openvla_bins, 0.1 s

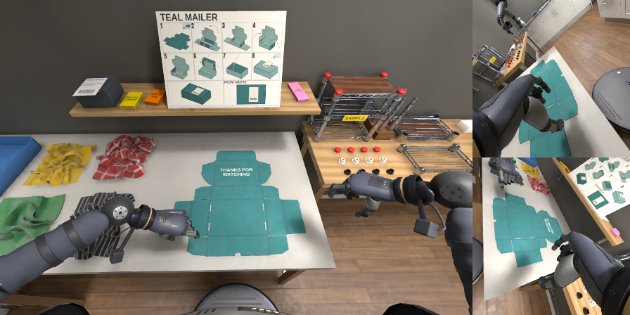R 305 131 535, -9 61 79, -76 -55 34, 45, tips 15 5 123, 15 86 120, 6 44 74, -10 40 66, -22 39 60. L -168 258 612, 16 63 76, -99 11 11, 45, tips 16 -5 123, 15 -86 120, 6 -44 74, -10 -40 66, -22 -39 60. Base. Head 0 50. Camera 735, 0 -64 -77

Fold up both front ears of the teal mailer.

118 140 136 130 118 116 98 128 131 124 128 127 126 128 128 128 128 128 128 128 128 128 128 130 130 128 128 128 98 128 125 124 128 129 126 128 128 128 128 128 128 128 128 128 128 128 128 128 128
